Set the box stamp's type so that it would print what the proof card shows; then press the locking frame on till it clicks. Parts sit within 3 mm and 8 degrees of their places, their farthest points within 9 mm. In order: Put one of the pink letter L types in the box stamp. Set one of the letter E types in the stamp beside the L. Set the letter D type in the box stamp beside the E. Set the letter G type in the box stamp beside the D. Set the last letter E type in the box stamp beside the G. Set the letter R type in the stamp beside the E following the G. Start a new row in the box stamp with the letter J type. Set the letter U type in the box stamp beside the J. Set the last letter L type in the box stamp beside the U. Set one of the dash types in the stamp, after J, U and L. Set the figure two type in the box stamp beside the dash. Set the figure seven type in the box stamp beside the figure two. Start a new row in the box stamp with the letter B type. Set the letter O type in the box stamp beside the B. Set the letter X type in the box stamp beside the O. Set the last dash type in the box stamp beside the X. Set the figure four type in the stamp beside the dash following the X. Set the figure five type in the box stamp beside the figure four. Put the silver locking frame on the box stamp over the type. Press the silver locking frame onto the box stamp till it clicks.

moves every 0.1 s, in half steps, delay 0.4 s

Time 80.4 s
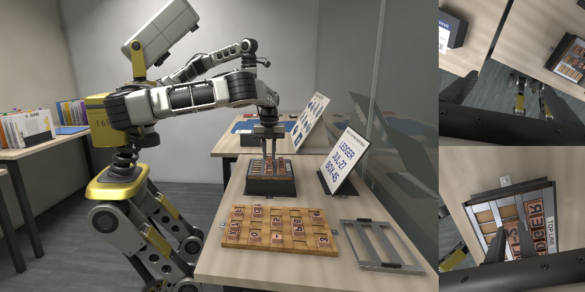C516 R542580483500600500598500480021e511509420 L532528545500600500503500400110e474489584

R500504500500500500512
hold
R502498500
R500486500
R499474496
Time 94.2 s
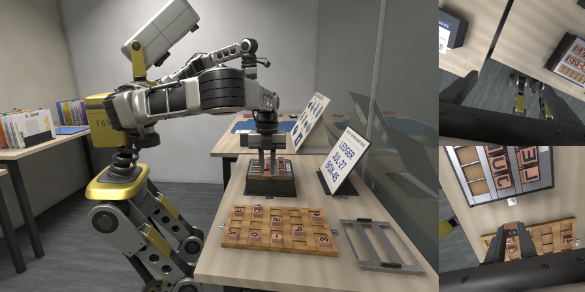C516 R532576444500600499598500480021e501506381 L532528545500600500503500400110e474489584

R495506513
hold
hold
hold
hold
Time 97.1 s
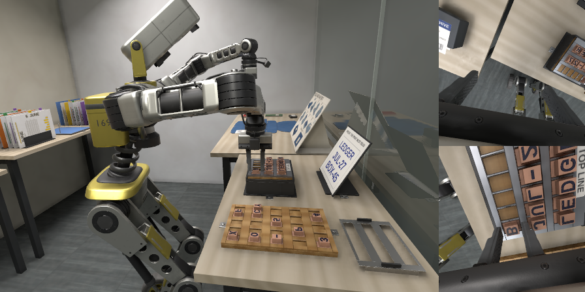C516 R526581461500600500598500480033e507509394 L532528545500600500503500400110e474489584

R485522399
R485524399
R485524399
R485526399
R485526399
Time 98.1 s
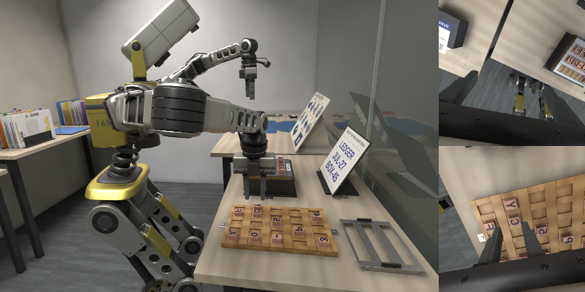C516 R519586414500600500598500480033e479512356 L532528545500600500503500400110e474489584

R495512462
R498506484
hold
hold
hold
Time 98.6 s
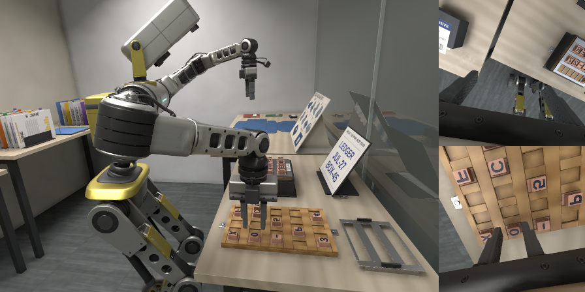C516 R515592391500600500598500480033e461516347 L532528545500600500503500400110e474489584

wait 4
R500514500
R500528500
R500524500
R500512500
hold
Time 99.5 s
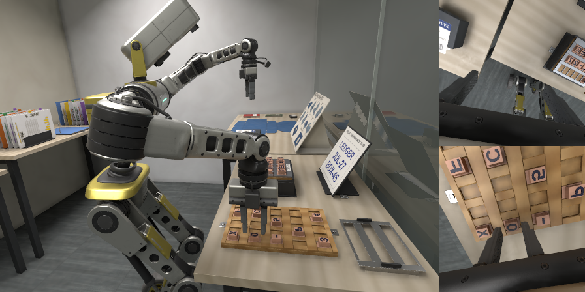C516 R515593389500600500598500480033e460516347 L532528545500600500503500400110e474489584

hold
R500500500500500500467
hold
hold
hold
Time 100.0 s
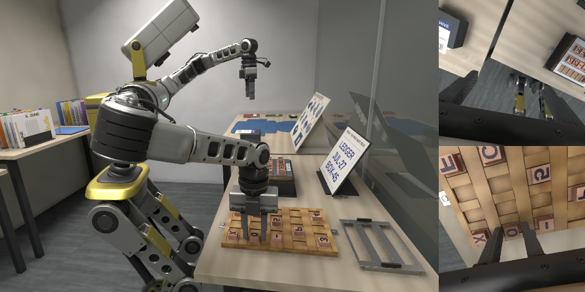C516 R515597389500600500598500480033e462517347 L532528545500600500503500400110e474489584

R500498500
R500486500
R500470502
R501446506
R502428516
R506428544
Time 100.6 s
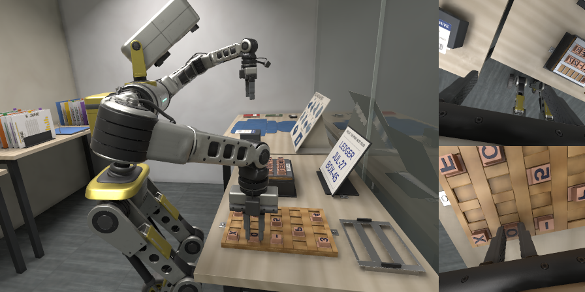C516 R515597389500600500598500480021e462517347 L532528545500600500503500400110e474489584

R510438572e548470520
R514458589
R515476599
R516490603
R516496605
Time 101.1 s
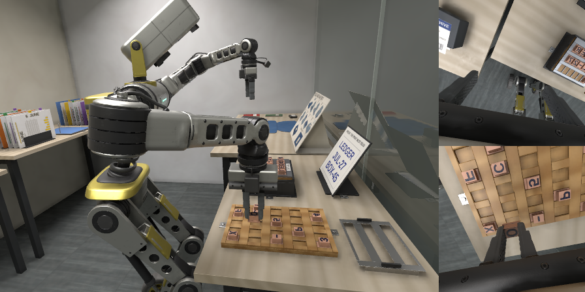C516 R516582393500600500598500480021e462514347 L532528545500600500503500400110e474489584

R516500605e579482568
R516500605e575482577
R516500603
R516500603
R516500603
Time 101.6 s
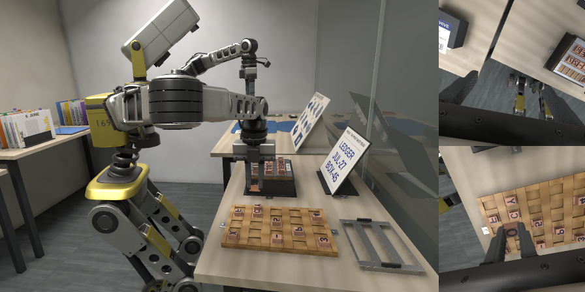C516 R520576420500600499598500480021e483508359 L532528545500600500503500400110e474489584

R516500603
R514502597
R514502585
R510506559e517498558
R506510536e510502535
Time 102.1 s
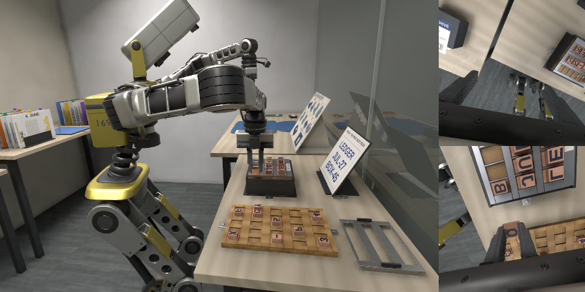C516 R524576448500600500598500480021e501505382 L532528545500600500503500400110e474489584

R504506516e503500514
Re500500502
hold
hold
hold
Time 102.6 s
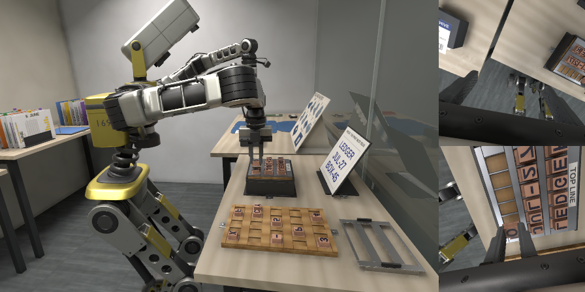C516 R527577467500600500598500480021e508506400 L532528545500600500503500400110e474489584

hold
R500514500
R500524500
R500524500
R500518500
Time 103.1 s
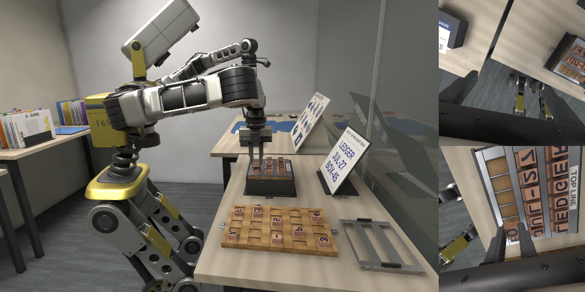C516 R527578468500600500598500480021e508506400 L532528545500600500503500400110e474489584

R500512500
R500508500
hold
R500502500500500500512
hold
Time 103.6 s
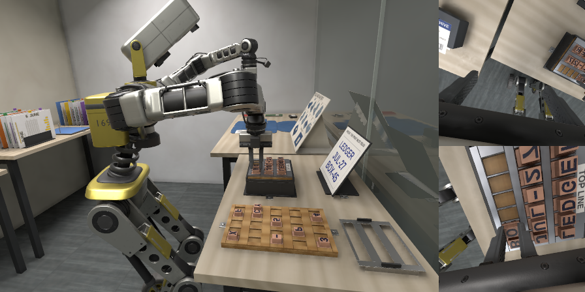C516 R527583468500600500598500480021e509509401 L532528545500600500503500400110e474489584

hold
hold
R500498500
R500488500
R499474496
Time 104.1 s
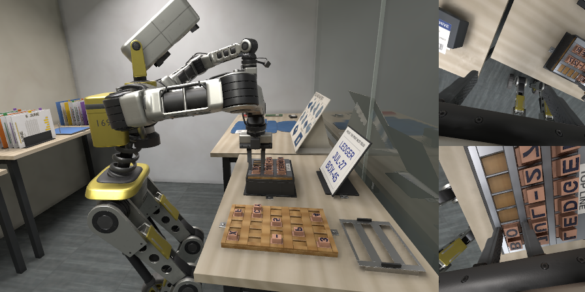C516 R527583468500600500598500480033e509509401 L532528545500600500503500400110e474489584

R490468474
R481472445
R472488416
R469504400
R466516395
R466520395
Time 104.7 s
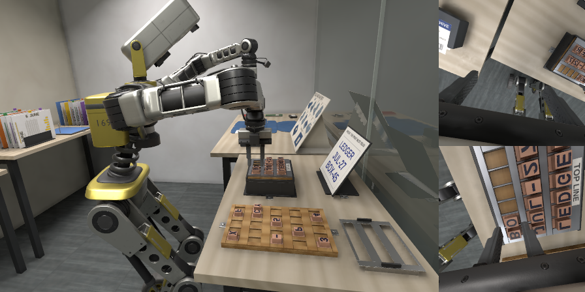C516 R526578464500600500598500480033e508507398 L532528545500600500503500400110e474489584

R466524397e437508414
R466526397e430510420
R466526397
R466526397
R466526397
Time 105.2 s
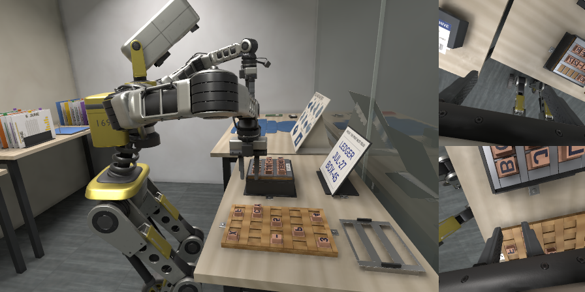C516 R517581437500600500598500480033e496507373 L532528545500600500503500400110e474489584

R466526397
R467524403
R470524413
R479518435
R489514460
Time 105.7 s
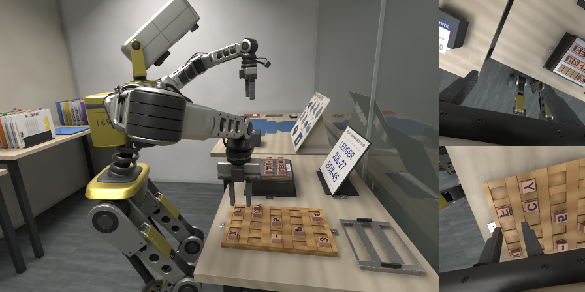C516 R508588409500600500598500480033e473512352 L532528545500600500503500400110e474488584

R496508481
R499502494
hold
hold
R500514500
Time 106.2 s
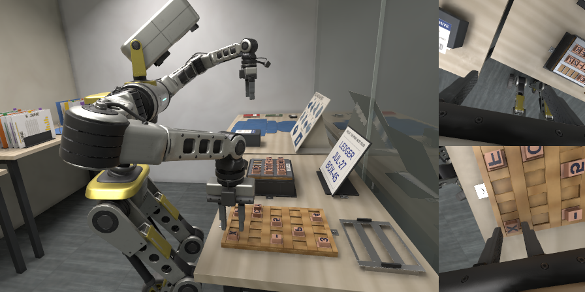C516 R502593392500600500598500480033e451518344 L532528545500600500503500400110e474488584

R500528500
R500524500
R500510500
R500504500
R500502500
hold
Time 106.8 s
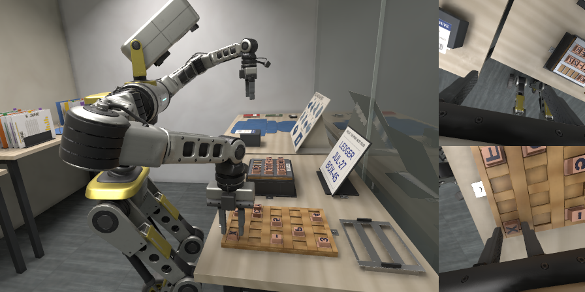C516 R502596391500600500598500480033e452518344 L532528545500600500503500400110e474488584

R500500500500500500467
hold
hold
hold
R500496500
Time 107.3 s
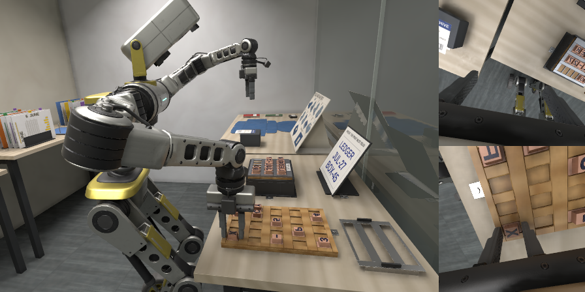C516 R502597391500600500598500480033e452518345 L532528545500600500503500400110e474488584

R500484500
R500468502
R504442507
R507422521
R516426550
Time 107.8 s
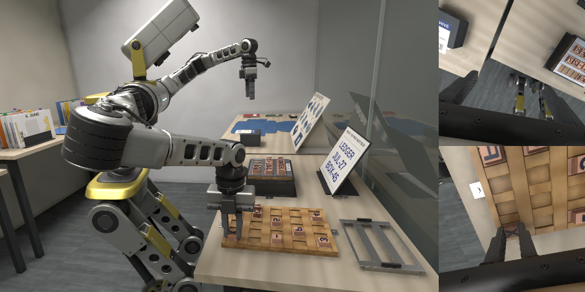C516 R502597391500600500598500480021e452518344 L532528545500600500503500400110e474488584

R524442579e582460526
R530462596e604456540
R534478603e609460553
R533494607
R535498607
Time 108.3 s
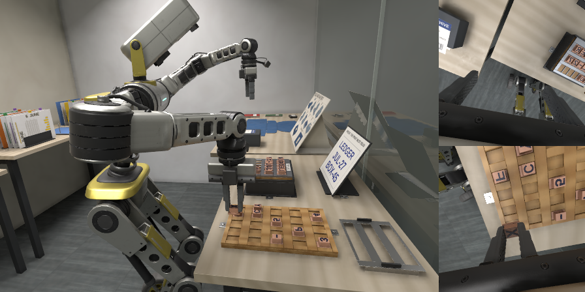C516 R504580399500600500598500480021e454516345 L532528545500600500503500400110e474488584

R535500607
R533500607
R533500605e572486590
R534500605
R534500605
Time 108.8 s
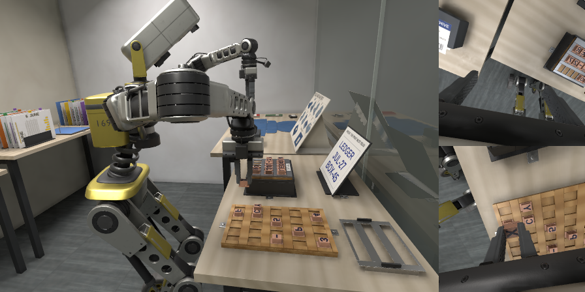C516 R513576427500600499598500480021e483506360 L532528545500600500503500400110e474489584

R533500605
R531502600
R529504590
R523506564
R513510538
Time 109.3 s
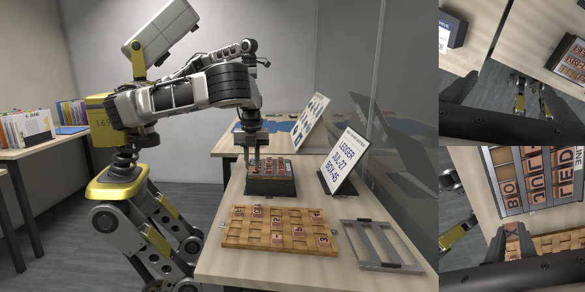C516 R523576456499600499598500480021e503504386 L532528545500600500503500400110e474489584

R506508515
hold
hold
hold
hold
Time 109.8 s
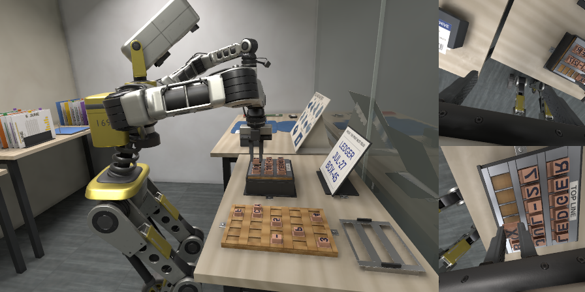C516 R528578474500600500598500480021e510507406 L532528545500600500503500400110e474489584

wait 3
R500512500
R500522500
R500524500
R502518500
R500512500
R500508500
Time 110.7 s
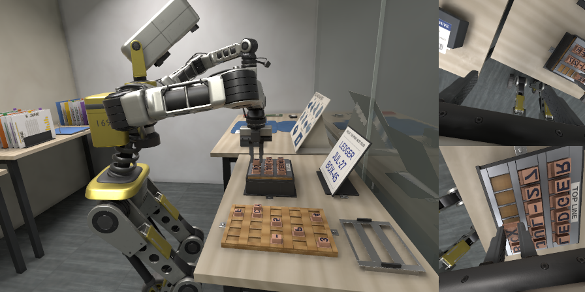C516 R528580474500600500598500480021e510507406 L532528545500600500503500400110e474489584

hold
R500502500500500500512
hold
hold
hold
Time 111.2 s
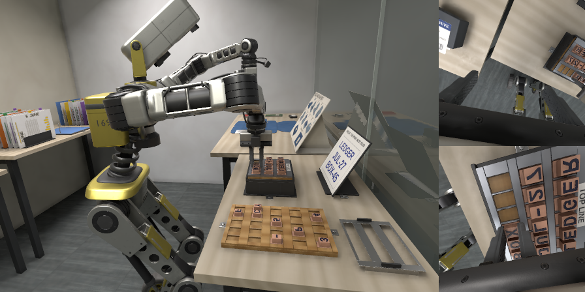C516 R529583474500600500598500480021e510510406 L532528545500600500503500400110e474489584

R500498500
R500488500
R501476496
R500470473
R500470447e486474450
R500482420
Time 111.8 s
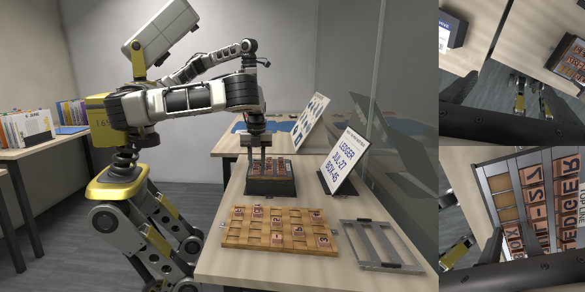C516 R528583474500600500598500480033e510510406 L532528545500600500503500400110e474489584

R500496402
R500508393
R500514395
R500518395
R500522395
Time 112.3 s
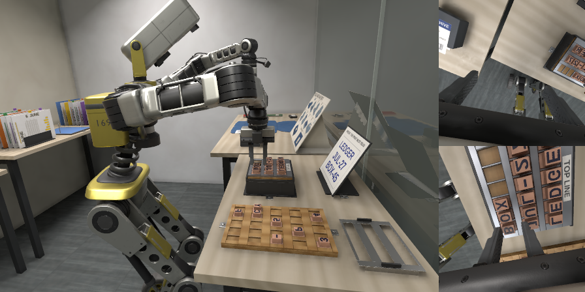C516 R528577461500600500598500480033e507505396 L532528545500600500503500400110e474489584

R500524395e449510432
R500524395e443508433
R500522395e443510441
R498524396
R500524395
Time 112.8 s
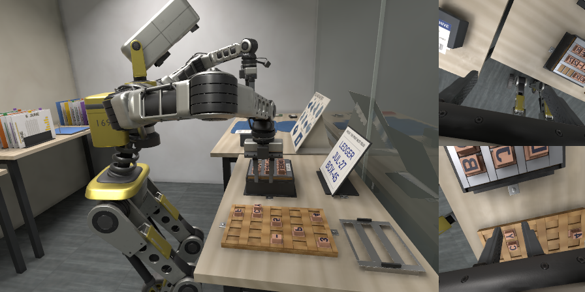C516 R528581432500600500598500480033e496508373 L532528545500600500503500400110e474489584

R501526397
R500524403
R501522414
R500516436
R501512461
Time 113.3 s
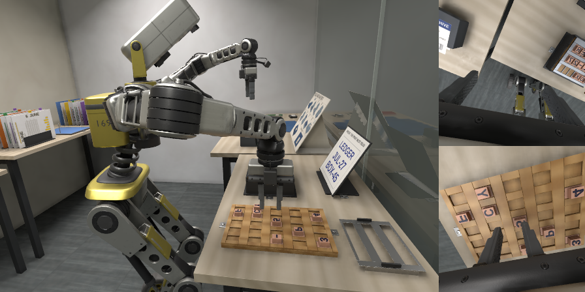C516 R528588403500600500598500480033e480512357 L532528545500600500503500400110e474489584

R500506484
hold
R500500500
hold
R500502500
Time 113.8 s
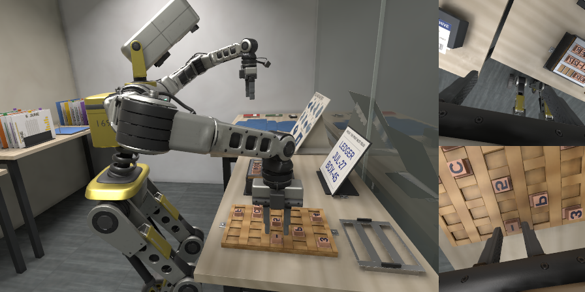C516 R528593386500600500598500480033e470515350 L532528545500600500503500400110e474489584

R500516500
R500528500
R500522500
R500510502
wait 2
R500500500500500500467
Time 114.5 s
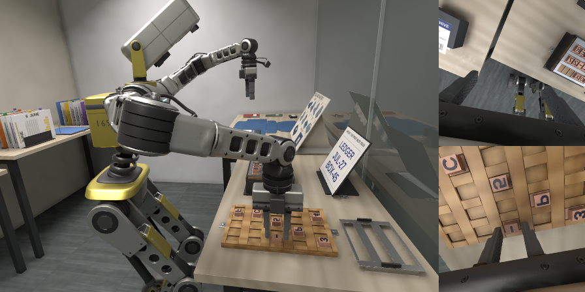C516 R528596386500600500598500480033e470516351 L532528545500600500503500400110e474489584

hold
hold
hold
R500498500
R500486500
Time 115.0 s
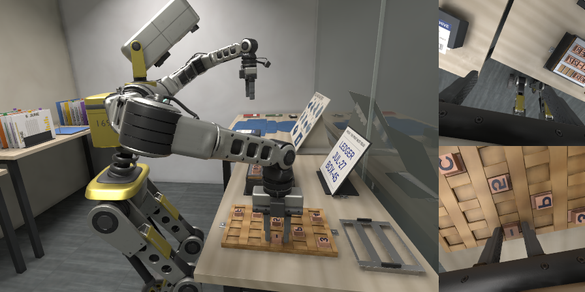C516 R528597386500600500598500480031e471516351 L532528545500600500503500400110e474489584

R500470500
R499444506e493482497
R500426518e496476499
R501426547e510474506
R501440576e534476521
R503458594e548476530
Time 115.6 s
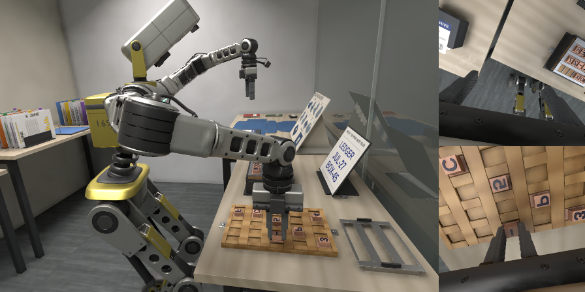C516 R528594386500600500598500480021e470516351 L532528545500600500503500400110e474489584

R501476602e558480540
R500490607e562484545
R500498607e564488553
R502500608e563488559
R502500608e563488570
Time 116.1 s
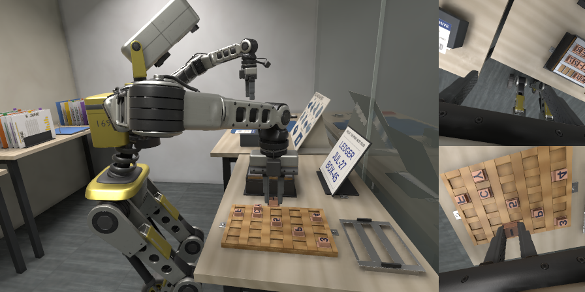C516 R529577401500600500598500480021e475509354 L532528545500600500503500400110e474489584

R502500608e557490571
R502500606e555496580
R500500607e550498583
R500500607e545500588
R502500606e537500590
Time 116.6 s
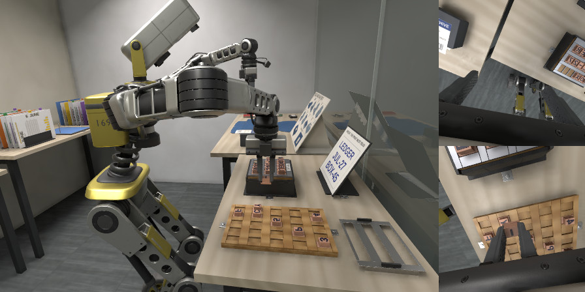C516 R529576430500600499598500480021e493505370 L532528545500600500503500400110e474488584

R502502606e532504593
R501500600e525506589
R500502588e517506580
R502508561
R502510536
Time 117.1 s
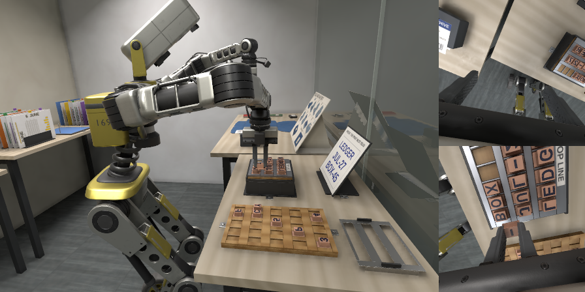C516 R529576459500600499598500480021e506505393 L532528545500600500503500400110e474489584

R502506516
hold
R500500500
hold
R500502500
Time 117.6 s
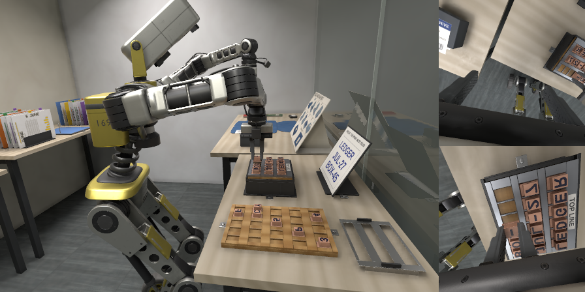C516 R530578479500600500598500480021e510506411 L532528545500600500503500400110e474489584

R500512500
R500524500
R500524498
R500518498
R500512500
R500508500
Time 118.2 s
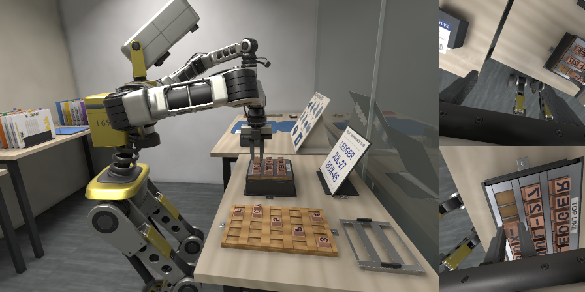C516 R530579480500600500598500480021e510507412 L532528545500600500503500400110e474489584

R500504500
R500502500500500500512
hold
R500500500
R500488500
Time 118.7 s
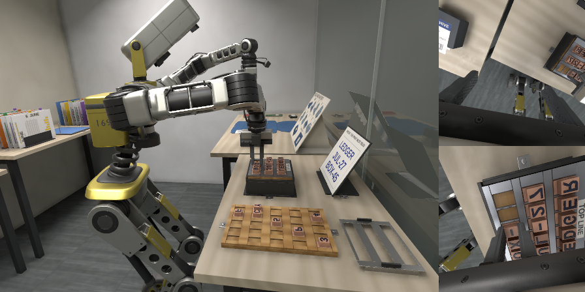C516 R530583480500600500598500480021e511510412 L532528545500600500503500400110e474489584

R501474496
R511468475
R523470448
R533482422
R540494407
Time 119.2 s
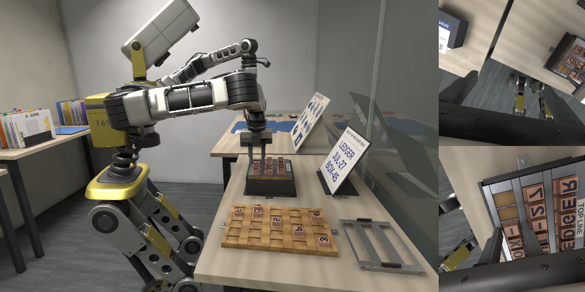C516 R530582479500600500598500480033e511509412 L532528545500600500503500400110e474489584

R542504398
R542510398
R543516400e478504439
R543522400
R543526402
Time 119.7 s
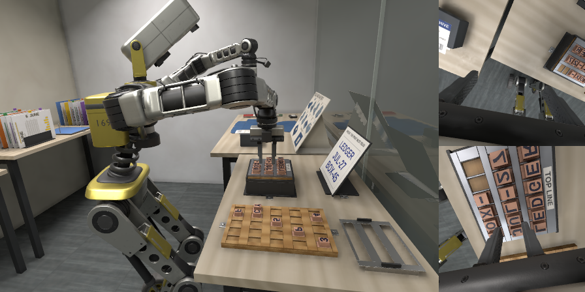C516 R537577461500600500598500480033e508507399 L532528545500600500503500400110e474489584

R541532402
R542534404
R542536404
R539534411
R533532421
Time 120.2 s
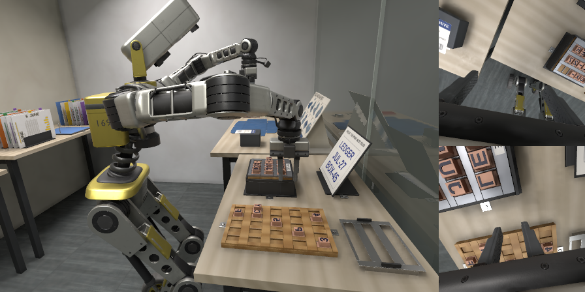C516 R549582434500600500598500480033e502509383 L532528545500600500503500400110e474489584

R525522441
R516516461
R509506484
R501502496
hold
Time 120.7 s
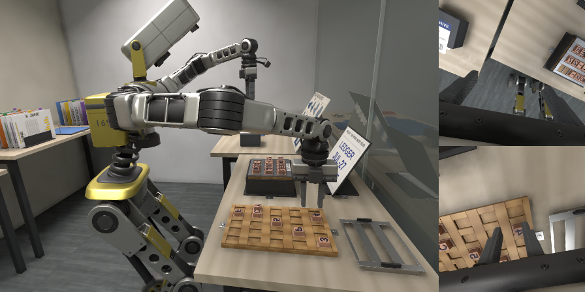C516 R559591410499600500598501480033e499516376 L532528545500600500503500400110e474489584

hold
hold
hold
R500516500
R500528502
R500524502
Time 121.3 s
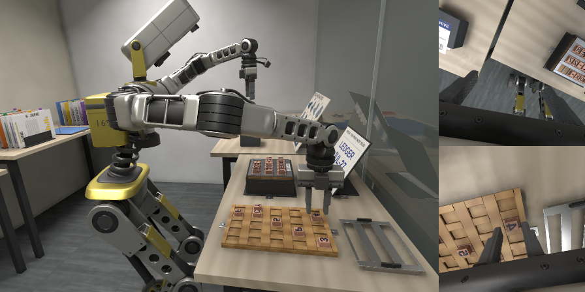C516 R560593407500600500598500480033e498517375 L532528545500600500503500400110e474489584

R500510500
R500504498
hold
hold
R500500500500500500467
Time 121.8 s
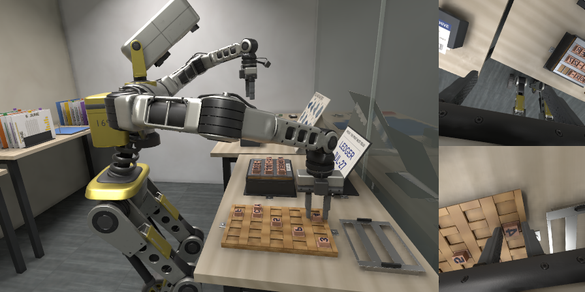C516 R560597407500600500598500480033e499519376 L532528545500600500503500400110e474489584

hold
hold
hold
R500498500
R500486500
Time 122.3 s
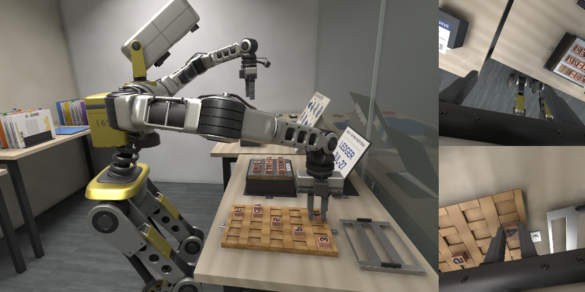C516 R560597407500600500598500480021e499520376 L532528545500600500503500400110e474489584

R500468502
R498442509
R492424520e495458495
R482426545e499456502
R473440572
R467460590
R463478599
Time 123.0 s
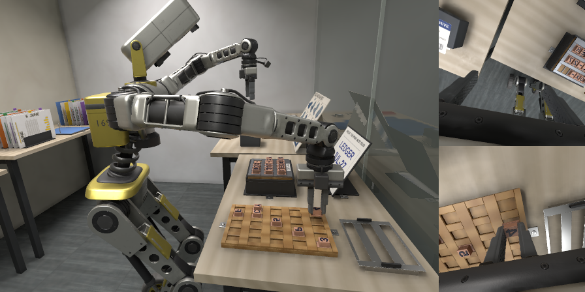C516 R560590408500600500598500480021e498517375 L532528545500600500503500400110e474489584

R462492601
R462496601
R462500601
R462500603e524490558
R462500603e524490566
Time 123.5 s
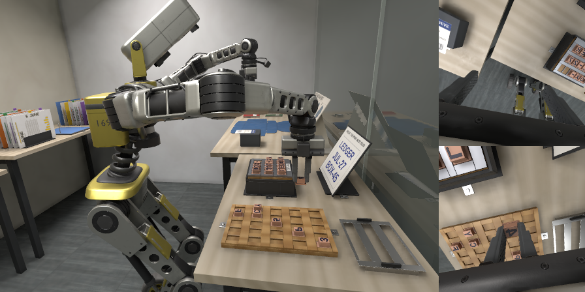C516 R553576427500600500598500480021e500508379 L532528545500600500503500400110e474489584

R462500603e520492567
R462500601
R462500601
R464502594
R468504583
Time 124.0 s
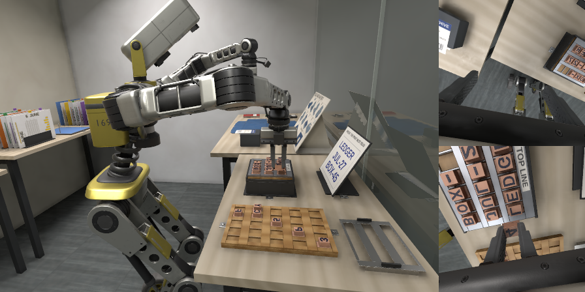C516 R542576455500600499598500480021e507506394 L532528545500600500503500400110e474488584

R477506561
R486510536
R495508515
hold
R500500500
